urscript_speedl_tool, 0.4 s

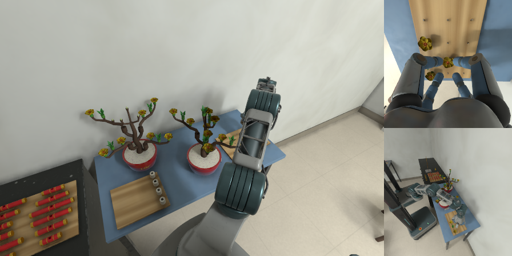R 331 714 729, 0 100 0, 30 0 95, 39, tips 0 -29 158, 29 0 158, 0 29 158, -29 0 158. Base. Head -45 44. Camera 790, 0 69 72, 100 0 0

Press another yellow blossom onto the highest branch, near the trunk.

speedl(in_tool([-0.002, -0.001, 0.055, 0.00, 0.00, 0.00]), a=5)
rq_move(193)
set_thumb([0.000, 0.000, 0.000])
set_index([0.000, 0.000, 0.000])
set_middle([0.000, 0.000, 0.000])
set_ring([0.000, 0.000, 0.000])
set_base([0.000, 0.000, 0.000])
set_head([0.00, 0.00])
